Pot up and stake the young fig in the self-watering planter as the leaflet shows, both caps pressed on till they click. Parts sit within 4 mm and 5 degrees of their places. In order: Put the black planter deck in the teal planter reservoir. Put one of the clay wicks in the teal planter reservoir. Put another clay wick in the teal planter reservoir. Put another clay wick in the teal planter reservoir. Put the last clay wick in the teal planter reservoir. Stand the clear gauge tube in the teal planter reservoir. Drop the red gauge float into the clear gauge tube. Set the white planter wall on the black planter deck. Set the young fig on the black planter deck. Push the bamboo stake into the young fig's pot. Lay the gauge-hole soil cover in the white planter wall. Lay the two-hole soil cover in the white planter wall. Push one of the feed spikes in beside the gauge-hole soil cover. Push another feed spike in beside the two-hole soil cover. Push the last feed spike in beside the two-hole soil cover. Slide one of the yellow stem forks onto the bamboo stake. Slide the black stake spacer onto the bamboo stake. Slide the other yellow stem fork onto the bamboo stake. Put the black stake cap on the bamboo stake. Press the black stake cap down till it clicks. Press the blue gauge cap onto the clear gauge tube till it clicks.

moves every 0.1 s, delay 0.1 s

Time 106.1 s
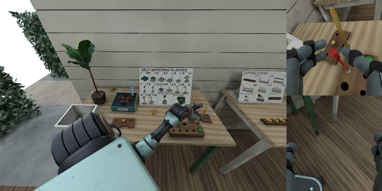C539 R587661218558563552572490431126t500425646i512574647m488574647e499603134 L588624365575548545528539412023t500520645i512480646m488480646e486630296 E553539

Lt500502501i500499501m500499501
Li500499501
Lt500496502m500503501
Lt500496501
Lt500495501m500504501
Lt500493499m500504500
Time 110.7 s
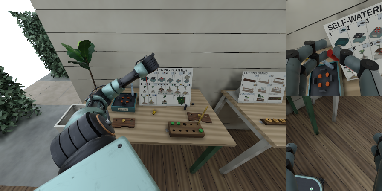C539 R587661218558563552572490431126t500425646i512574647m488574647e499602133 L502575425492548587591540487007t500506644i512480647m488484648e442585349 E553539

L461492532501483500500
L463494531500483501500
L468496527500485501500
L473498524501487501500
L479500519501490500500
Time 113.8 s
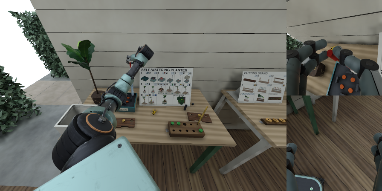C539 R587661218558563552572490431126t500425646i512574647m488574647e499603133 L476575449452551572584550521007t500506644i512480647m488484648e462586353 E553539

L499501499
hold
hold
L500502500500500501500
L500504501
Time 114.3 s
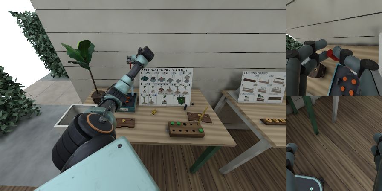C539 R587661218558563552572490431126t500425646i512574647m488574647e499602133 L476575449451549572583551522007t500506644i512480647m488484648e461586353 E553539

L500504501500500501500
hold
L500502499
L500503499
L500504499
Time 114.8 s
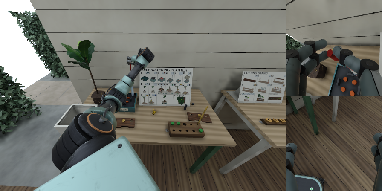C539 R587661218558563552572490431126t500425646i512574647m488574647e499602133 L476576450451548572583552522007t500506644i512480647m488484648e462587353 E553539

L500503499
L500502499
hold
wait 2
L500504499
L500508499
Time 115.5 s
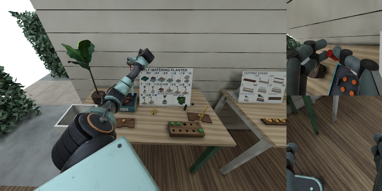C539 R587661218558563552572490431126t500425646i512574647m488574647e499603133 L476577450451548572583552522007t500506644i512480647m488484648e461587352 E553539

L499512499
L499514500
L499519500
L500525499
L500530499
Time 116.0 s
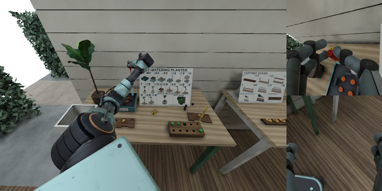C539 R587661218558563552572490431126t500425646i512574647m488574647e499602133 L476585450451548572583552522007t500506644i512480647m488484648e460589351 E553539

L500534499
L500535499
L500535499
L500536499
L500536499
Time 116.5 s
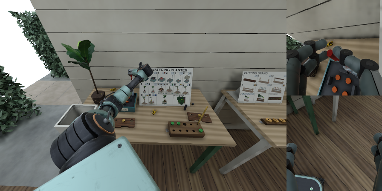C539 R587661218558563552572490431126t500425646i512574647m488574647e499603133 L476602450451548572583552522007t500506644i512480647m488484648e457595348 E553539

L500532499
L500528499
L500522499
L500517499
L500510499
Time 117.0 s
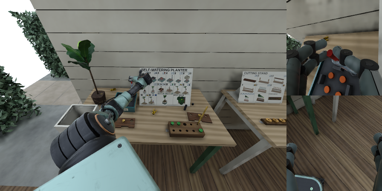C539 R587661218558563552572490431126t500425646i512574647m488574647e499603133 L476617449451548572583552522007t500506644i512480647m488484648e457600344 E553539

hold
hold
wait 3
L500499499
hold
hold
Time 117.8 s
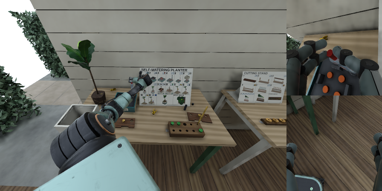C539 R587661218558563552572490431126t500425646i512574647m488574647e499602133 L476618449451548572583552522007t500506644i512480647m488484648e457601344 E553539

hold
R503499502499496501500t500508500i500492500m500492500 Lt500501500m500504499
R508497506497492501500t500512500i500488500m500488500 Lt500501500m500501500
R513494508496488501500t500511500i500489500m500489500 Lt500501500i500498500m500498500
R515493510496486501500t500509499i500490499m500490499 L501499498t500502500i500497500m500497500
R516492512496484500500t500507500i500489500m500489500 L504496494t500503500i500495500m500496500
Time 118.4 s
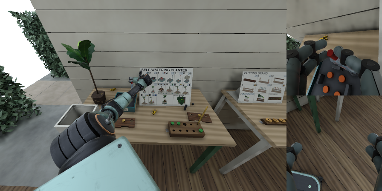C539 R590659220552565555579488439109t500436646i512562647m488562647e511604128 L476618449451548572583552522010t500508645i512479647m488483649e458601344 E553539

R517490514496482498500t500506500i500489500m500489500 L507494489t500512500i500493500m500494499
R518490514496482497500t500506500i500488500m500488500 L507494488499503500500i500496500m500497499
R519490515496482496500t500507500i500489500m500489500 L506495490498506500500t500509501i500501500m500499499
R518490516495482495500t500507500i500489500m500489500 L504496493496509500500i500505500m500501499
R517489516494482494500t500508500i500488500m500488500 L505498493495513500500i500506500m500502499
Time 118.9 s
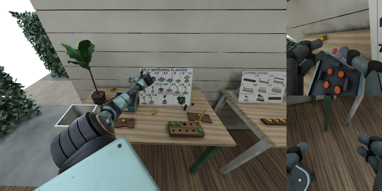C539 R598654228536568564593482468082t500446646i512546647m488546647e542603120 L478615445454549574583552518027t500519645i512473647m488478648e454601343 E553539

R516489516494483493500t500509500i500488500m500488500 L509500492495516500500t500501500
R517489516494483492500t500509500i500490500m500490500 L513501490495518500500t500501500
R517490516493483491500t500509500i500495500m500495500 L517502488496519501500
R516490516492484491500t500511500i500496500m500496500 L520504486496519502500
R515490517492485491500t500504500i500499500m500499500 L523506484497519502500
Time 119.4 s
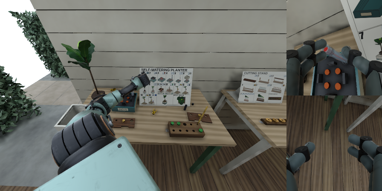C539 R607649236525572565595467501055t500459646i512531647m488531647e555610129 L485615441475555580584554489025t500521646i512479647m488479647e440594343 E553539

R516490517492485490500t500505499i500493499m500493499 L524506483497519503500
R515490517492486490500t500504500i500499500m500499500 L525507481498519505500
R515491516491486490500t500507499i500496499m500496499 L526507480499519506500
R515491516491486489500t500514497i500492498m500492498 L526507478499518507500
R514490517490487489500t500502500i500502500m500502500 L527508476499518508500
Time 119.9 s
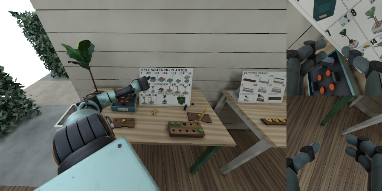C539 R615643245521577560583454531041t500468645i512527647m488527647e558624150 L498618432499557582570559460025t500521646i512479647m488479647e432590342 E553539

R513491517490487489500 L526508475499518509500
R514491517490487489500 L526508475499518510500
R514491517491487488500 L526507474500517510500
R513491517491487488500 L526507473500516511500
R512492517490487488500t500499500 L524506473500516512500
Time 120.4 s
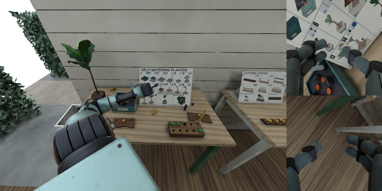C539 R623638254523582552563447557040t500471645i512528646m488528646e561631176 L513622419515559579544568441025t500521646i512479647m488479647e433596338 E553539

R512492516490488488500 L523505474500516512500
R512492517490488488500 L523506473500516512500
R512492516491488489500 L523505474500515512500
R512492517491487489500 L523505473500515512500
R511493517491486488500 L522504473500515513500
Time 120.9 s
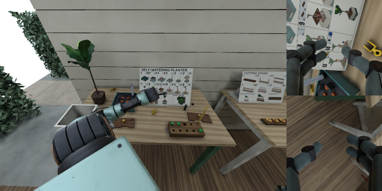C539 R630634263530585543536448578041t500470645i512529646m488529646e561630199 L525625405523564574510574433025t500521646i512479647m488479647e441609332 E553539

R510494516491486489500 L521504474500515513500
R510494516491486489500 L521503474500515513500
R510494516492486489500 L521503475500515512500
R510494517492486490500 L520503476501515512500
R509495517492485490500 L520503476501516512500
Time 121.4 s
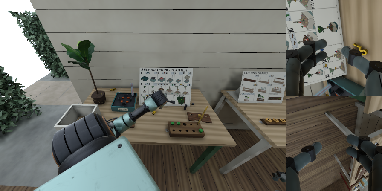C539 R636630272537585538505458591042t500470645i512529646m488529646e561626213 L537627392527569567475572435025t500521646i512479647m488479647e456621323 E553539

R508495517493484491500 L520502476501516512500
R508496517494484491500 L520502477501516512500
R508496516494483492500 L520502477501515512500
R507497516494483493500 L519501479501515512500
R506498517495482493500 L520501478501516512500
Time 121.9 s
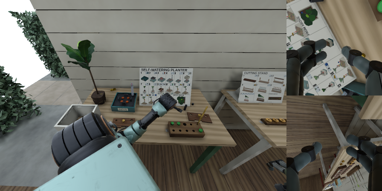C539 R641627281539584538472472592042t500470645i512529646m488529646e563621221 L548628380529574560443564448025t500521646i512479647m488479647e472627312 E553539

R505499515497482494500 L519501480501517511500
R505499514498483494500 L519501480501517511500
R504500513499484495500 L520501481501517510500
R502501511500486496500 L520501482501517510500
R501501508502489497500 L519500483502517509500
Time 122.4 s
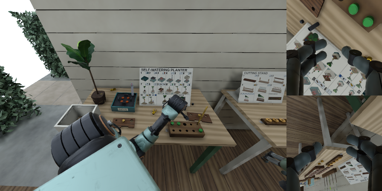C539 R643627290535582544442482580042t500470645i512529646m488529646e567618223 L558628369531579552419551470025t500521646i512479647m488479647e487629302 E553539

R499502505502492497500 L520500483502518508500
R499502502501495498500 L520500485502518508500
L520500486502518508500
R500500500 L520500486502518507500
L520500486503519506500
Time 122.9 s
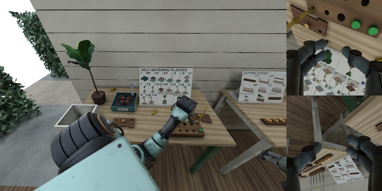C539 R644627293533580550432483571042t500470645i512529646m488529646e569618222 L569628361534583545407538500025t500521646i512479647m488479647e499627295 E553539

L520500488503519505500
L520499489503519504500
L520499490503519504500
L520500491503519503500
L521499491503519502500
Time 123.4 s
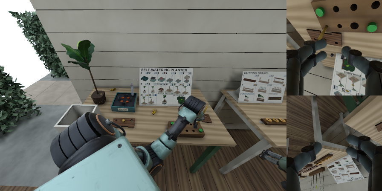C539 R644627293533580550432483571042t500470645i512529646m488529646e569618222 L580628355540584537410528534025t500521646i512479647m488479647e506624293 E553539

L520500492503519502500
L521499493503520501500
L520499494504519500500
L519499495504519499500
L518500495504518499500
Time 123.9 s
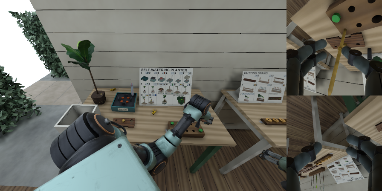C539 R644627293533580550432483571042t500470645i512529646m488529646e569618222 L592627351548584526427522564025t500521646i512479647m488479647e510621295 E553539

L516499497504516499500
L514499498504514498500
L511500498504511498500
L508500499503509498500
L504499499
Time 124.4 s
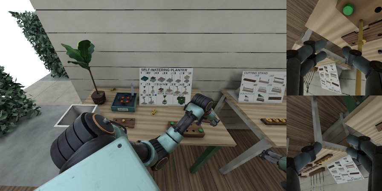C539 R644627293533580550432483571042t500470645i512529646m488529646e569618222 L600627349556581518447518583025t500521646i512479647m488479647e512619298 E553539

hold
hold
L499501499
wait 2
L499501499
hold
L499501499
hold
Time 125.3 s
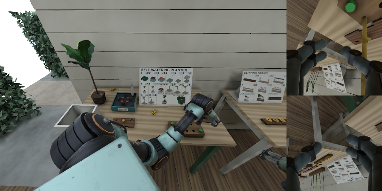C539 R644627293533580550432483571042t500470645i512529646m488529646e569618222 L602627349557580517451517585025t500521646i512479647m488479647e512618298 E553539

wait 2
B499502502
B495506508
B488512518
B481518528
B475524537
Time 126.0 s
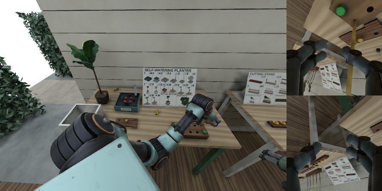C539 R643627293532580550432483571042t500470645i512529646m488529646e569618221 L601627349557580517451517585025t500521646i512479647m488479647e513618298 E553539

B469529545
B464534553
B459538560
B455542567
B451545571
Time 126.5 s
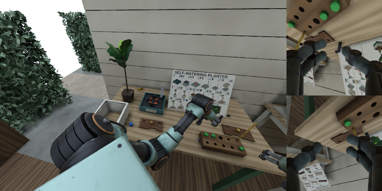C539 R643627293532580550432483571042t500470645i512529646m488529646e571618219 L601627349557580517451517585025t500521646i512479647m488479647e516618297 E553539

B448547575
B446548577
B447548578
B445550580
B446549578
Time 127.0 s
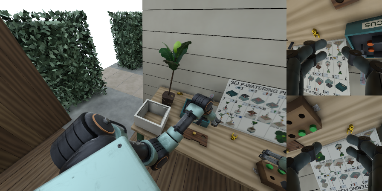C539 R643627293533580550432483571042t500470645i512529646m488529646e572618219 L601627349557580517451517585025t500521646i512479647m488479647e517619297 E553539

B448547575
R499500498 B451544572
B454542568
B458538562
B464533553
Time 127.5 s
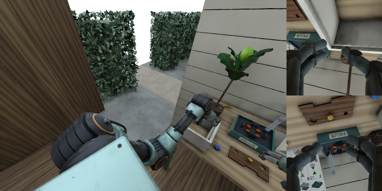C539 R644627293533580550432484572042t500470645i512529646m488529646e572618219 L602627349558580516451518585025t500521646i512479647m488479647e517618297 E553539

B469530546
B476524536
B482518528
B489511518
B495506509
